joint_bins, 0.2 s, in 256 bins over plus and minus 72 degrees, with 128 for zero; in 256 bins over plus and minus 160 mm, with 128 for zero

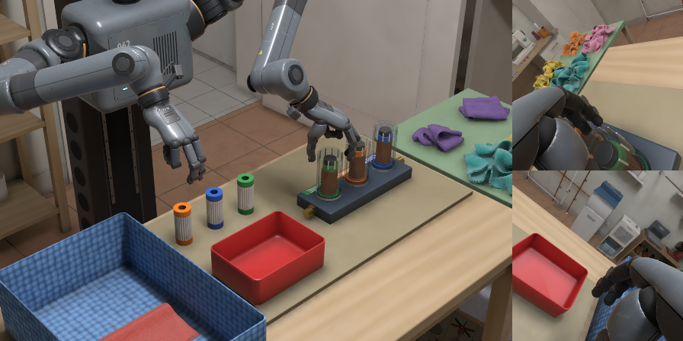R joints 59 81 -36 113 -106 81 -135, 534 -199 1071, 0 0 -100, 100 0 0, 66, tips 17 5 124, 27 87 125, 6 88 124, -13 40 67. L joints 122 50 -122 110 87 -77 133, 598 159 985, 0 0 -100, -53 -85 0, 67, tips 17 -4 124, 27 -88 125, 6 -88 125, -13 -40 65. Torso joints 611. Base. Camera 1737 -1019 1990, -64 54 -54, 65 76 -1

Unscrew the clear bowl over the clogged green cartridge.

128 128 128 128 128 128 128 175 128 128 128 128 128 128 128 128 128 128 128 128 128 143 124 141 105 147 103 178 128 127 128 128 128 128 128 128 128 128 128 128 128 128 128 128
